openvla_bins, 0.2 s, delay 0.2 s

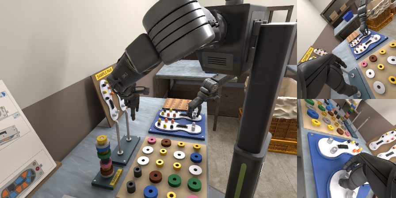R 273 103 1067, 3 91 41, -95 16 -28, 27, tips 13 20 104, 20 59 105, 5 60 105, -8 34 55, -18 33 49. L -52 56 712, 4 92 40, -14 40 -91, 38, tips 13 -5 104, 12 -73 105, 5 -36 63, -9 -33 55, -18 -33 50. Base. Camera 572, -3 -92 -40

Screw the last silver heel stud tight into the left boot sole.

128 128 128 125 82 108 85 128 128 128 128 128 128 128 128 128 128 128 128 128 128 128 128 128 128 128 128 128 119 128 128 128 128 128 128 128 128 128 128 128 128 128 128 128 128 128 128
